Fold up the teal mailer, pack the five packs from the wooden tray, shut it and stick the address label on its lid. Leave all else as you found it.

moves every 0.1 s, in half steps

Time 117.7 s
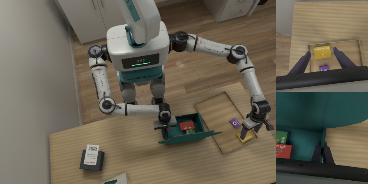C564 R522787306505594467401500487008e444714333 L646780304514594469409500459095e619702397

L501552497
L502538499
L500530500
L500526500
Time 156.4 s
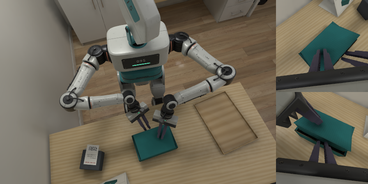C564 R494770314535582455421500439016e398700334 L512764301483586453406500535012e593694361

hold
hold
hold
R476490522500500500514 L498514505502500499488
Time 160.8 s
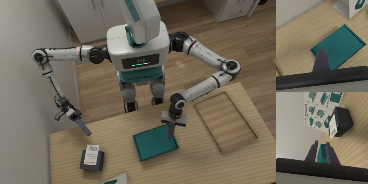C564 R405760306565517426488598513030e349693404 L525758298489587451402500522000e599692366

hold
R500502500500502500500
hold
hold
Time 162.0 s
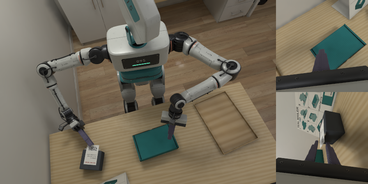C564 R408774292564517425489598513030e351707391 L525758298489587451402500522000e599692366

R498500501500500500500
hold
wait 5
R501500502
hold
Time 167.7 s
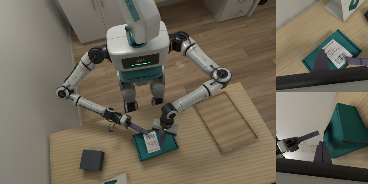C564 R495766306588511454491599505000e370734366 L511763288486588456404500529000e587694357

R500522500 L445526471500504500500e447506471
R500512500 L454532480e456512478
R500508500 L465536487e466524483
L483538494e485524493
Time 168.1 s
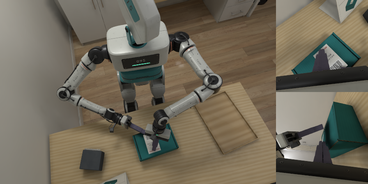C564 R495769306588511454491599505000e371736366 L502770284486589456405500531000e577697351

L495536498
L502526499
hold
hold
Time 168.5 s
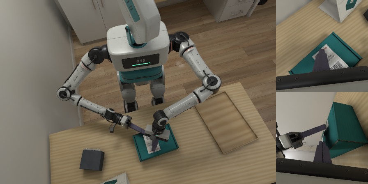C564 R495769306588511454491599505000e371736366 L502772284485588455405500531000e576699351

R501500502500500500510
hold
R500498500
hold
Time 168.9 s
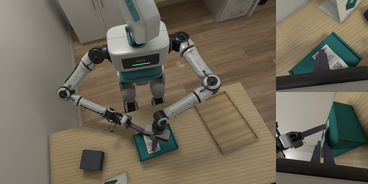C564 R495769307588511454491599505010e371736366 L502773284485588455405500531000e576699351

hold
hold
R498502501
R488500515
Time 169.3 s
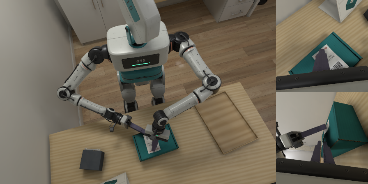C564 R495769307588511454491599505010e371736366 L502773284485588455405500531000e576699351

R477498530
R467490538
R456480537 L501512502
R447470534 L498498511
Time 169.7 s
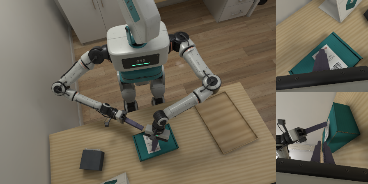C564 R486766315588511453490599505010e364731372 L502773284486588455405500531000e576699351

R439460531 L494486524
R434454530 L490486538
R439458531 L487498545
R465474519 L490516531
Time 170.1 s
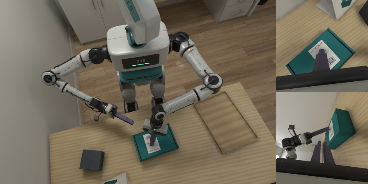C564 R473757321588511453490599505010e354716382 L500771291486588455405500530000e577698352

R489492506 L495526515
L499520503
L499512504
L496498512
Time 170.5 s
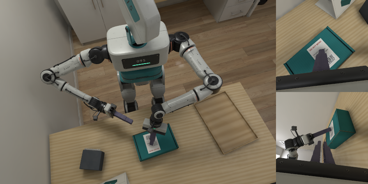C564 R472756322588511454491599505010e354714384 L499773293486588454405500530000e577699352

L494484524
L488484536
L485498546e497490499
L489518534
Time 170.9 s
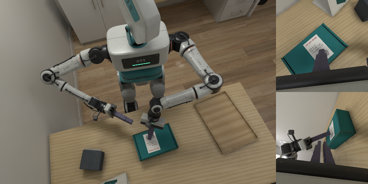C564 R472756322588511454491599505010e354714383 L497771301486588455405500531000e577697352

L497528514
L499522504
L501510504
L508488510
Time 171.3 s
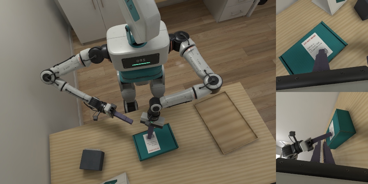C564 R472756322588511454491599505010e354714383 L497773302486588455405500530000e577698352

L516462515
R500498500 L520438514
L517438513
L512464509
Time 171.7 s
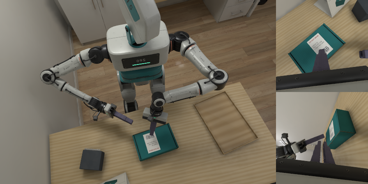C564 R472756322588511454491599505010e354714383 L500761305485588455405500531000e582693354

L503488503
hold
hold
R494490500500500500540 L532488512498496501540
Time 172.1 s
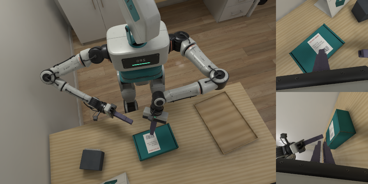C564 R472756321588511454491599505010e354714383 L501761306486588455405500530000e583692355

R487482500500500500540 L567476525498494501540e561484539
R486476503498500501540 L580470532498494501540e570478551
R486476503500500500540 L578472533498494501540
R484478502500500500539 L577472531500494500540
